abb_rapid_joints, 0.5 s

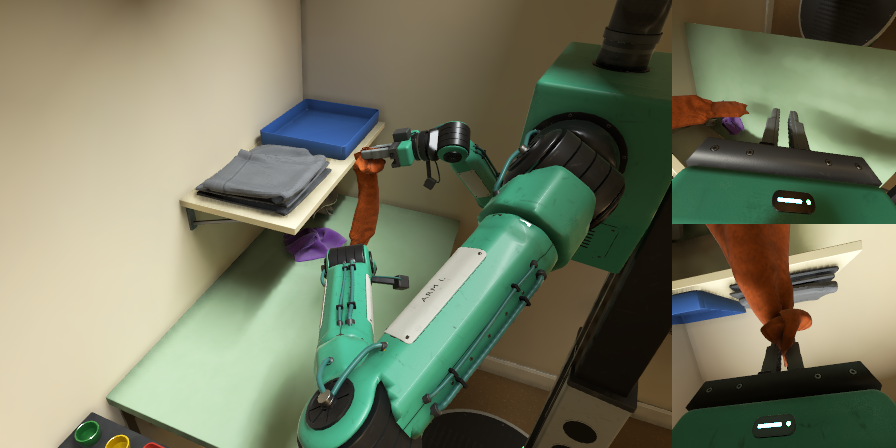R joints 14 11 -44 137 -24 -80 33, 509 -47 493, 94 16 -31, -17 99 0, 9. L joints 29 67 -65 129 65 -51 66, 373 201 269, 8 -49 -87, -15 85 -50, 13. Torso joints 920. Base. Camera 63 836 953, 43 -71 -56, -85 -53 2
T_ROB_R: MoveAbsJ [14.2,11.2,-44.4,137.5,-23.7,-80.3,33.4], vmax, fine, tool0;
T_ROB_R: g_MoveTo 8.7;
T_ROB_L: MoveAbsJ [29.4,66.8,-65.3,129.3,64.7,-51.2,65.7], vmax, fine, tool0;
T_ROB_L: g_MoveTo 13.4;
Set_torso [919.6];
Set_base [0.0,0.0,0.0];

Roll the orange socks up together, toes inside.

T_ROB_R: MoveAbsJ [14.2,11.1,-44.4,137.4,-23.8,-80.4,33.5], vmax, fine, tool0;
T_ROB_R: g_MoveTo 6.5;
